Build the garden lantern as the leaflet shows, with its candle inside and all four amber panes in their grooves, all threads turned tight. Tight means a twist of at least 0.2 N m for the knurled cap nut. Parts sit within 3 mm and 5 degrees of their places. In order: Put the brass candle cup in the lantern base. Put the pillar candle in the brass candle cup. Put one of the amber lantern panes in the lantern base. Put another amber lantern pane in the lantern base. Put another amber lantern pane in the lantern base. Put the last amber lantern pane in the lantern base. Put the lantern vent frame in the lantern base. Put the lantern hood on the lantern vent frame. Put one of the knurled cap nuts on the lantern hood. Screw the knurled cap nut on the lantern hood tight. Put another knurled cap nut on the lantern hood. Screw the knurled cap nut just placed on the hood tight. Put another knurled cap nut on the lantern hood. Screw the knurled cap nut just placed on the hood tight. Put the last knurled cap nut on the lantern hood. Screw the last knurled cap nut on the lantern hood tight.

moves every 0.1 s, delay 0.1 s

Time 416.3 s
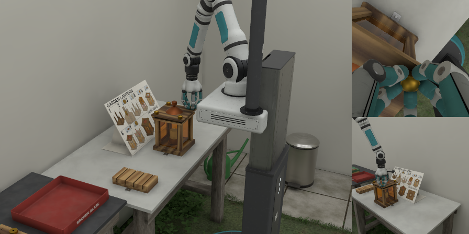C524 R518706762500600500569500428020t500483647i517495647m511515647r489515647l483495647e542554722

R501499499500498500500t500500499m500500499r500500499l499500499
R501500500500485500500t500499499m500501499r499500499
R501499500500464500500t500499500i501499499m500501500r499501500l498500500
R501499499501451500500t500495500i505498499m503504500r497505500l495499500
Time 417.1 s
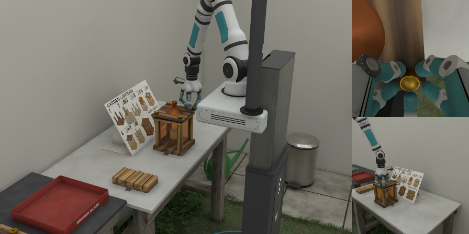C524 R518706762500600500599500515032t500477646i523493646m514519646r486520647l477493646e542554721

R501500499500447500500
R501499499500447500500
R501499500500447500500
R501499500500447500500
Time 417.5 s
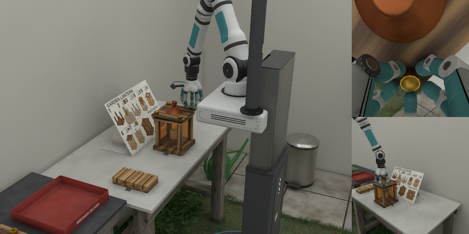C524 R518706762500600500559500581032t500477646i523492647m514519646r485520647l477493646e542554721

R500500500500448500500
R500500500500448500500
R501499500500447500500
R501499499500447500500
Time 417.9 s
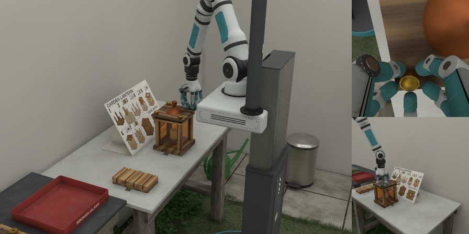C524 R518706762500600500484500599032t500477646i523492647m514519646r485520647l477493646e542554721

R501499499500447500500
R501499500500447500500
R501499500500447500500
R501500500500447500500
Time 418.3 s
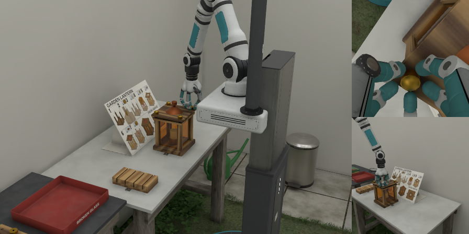C524 R518706762500600500418500557032t500477646i523492647m514519646r485520647l477493646e543553721

R501500499500447500500
R501499499500447500500
R501499500500447500500
R501499500500447500500
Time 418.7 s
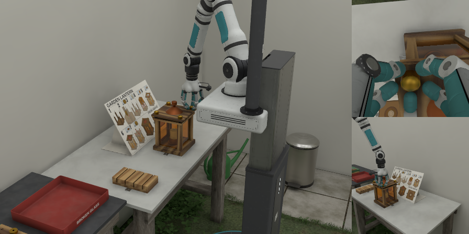C524 R518706762500600500402500482032t500477646i523492647m514519646r485520647l477493646e543554721

R501500500500447500500
R500500499501447500500
R500499499501447500500
R501499499500448500500
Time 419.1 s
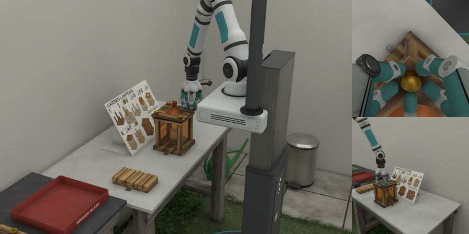C524 R518706762500600500444500417032t500477646i523492647m514519646r485520647l477493646e542554721

R501499500500448500500
R501499500500447500500
R501499500500453500500
R501500500500473500500
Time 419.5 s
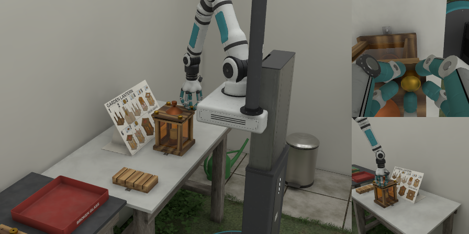C524 R518706762500600500519500402032t500477646i523492647m514519646r485520647l477493646e542554721

hold
hold
Ri499500500r501499500
R501499499500505500500t500503501i496501500m498497501r503496500l503501501
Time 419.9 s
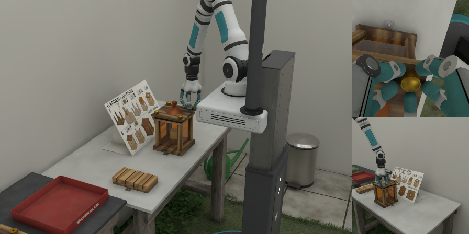C524 R518706762500600500533500406032t500477646i523492647m514519646r485520647l477493646e542554722

R501499499500524500500t500507501i493502500m496495501r505493500l506502501
R501499500500543500500t500510500i493503500m494492500r503495500l510503500
R501499500500551500500t500506500m497495500r504495500l506502500
R501499500500553500500t500501499i494502499m499499499r501499499l504501499
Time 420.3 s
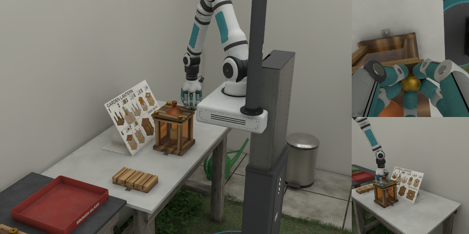C524 R518706762500600500490500400021t500483648i518494647m511516648r489516648l482494648e542554721

R501500499500553500500t500506496i492502495m493492494r506491495l508503495
R501500499500553500500t500513493i484505490m488485489r510485489l516505490
R501500499500553500500t500518490i478508485m484480485r514479485l523507485
R500499500500553500500
